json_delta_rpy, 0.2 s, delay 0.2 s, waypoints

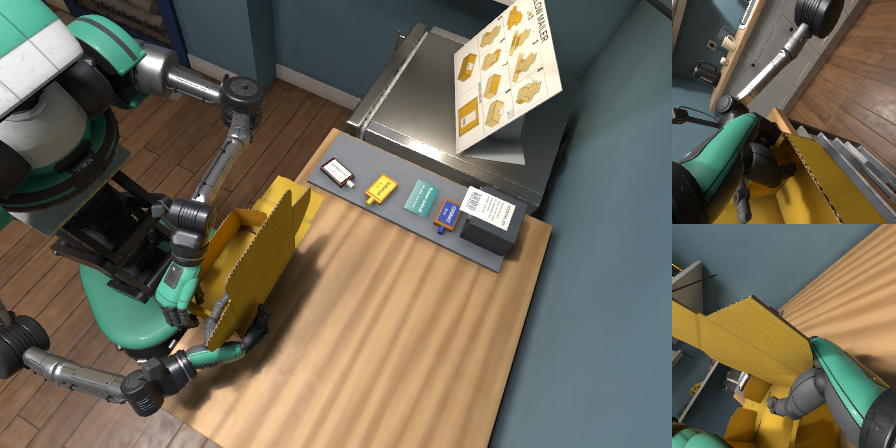R 587 -83 941, -23 97 -7, 97 21 -15, 55, tips 15 12 124, 21 82 126, 4 82 125, -12 83 121, -27 84 109. L 486 -128 902, 26 -3 -96, 15 99 1, 22, tips 15 -28 124, 21 -66 126, 4 -64 125, -13 -64 122, -28 -66 109. Base. Camera 815 -237 1724, -17 45 -87, 88 46 6

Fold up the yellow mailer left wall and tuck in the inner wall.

{"right": {"position": {"x": -0.5, "y": -0.3, "z": -0.2}, "thumb": {"thumb_x": -0.7, "thumb_y": 0.1, "thumb_z": 0.2}, "index": {"index_x": 0.0, "index_y": 0.2, "index_z": 0.0}, "middle": {"middle_x": 0.1, "middle_y": -0.2, "middle_z": -0.1}, "ring": {"ring_x": 0.0, "ring_y": 0.2, "ring_z": 0.0}}, "left": {"position": {"x": 0.2, "y": -0.4, "z": -0.8}, "rotation": {"roll": -0.4, "pitch": 0.1, "yaw": 0.5}, "thumb": {"thumb_x": 0.4, "thumb_y": -0.7, "thumb_z": 0.0}, "index": {"index_x": 0.6, "index_y": 0.8, "index_z": -0.6}, "middle": {"middle_x": 0.0, "middle_y": -0.9, "middle_z": -0.2}, "ring": {"ring_x": 0.0, "ring_y": -1.2, "ring_z": 0.2}, "little": {"little_x": -0.3, "little_y": -0.8, "little_z": 0.0}}}
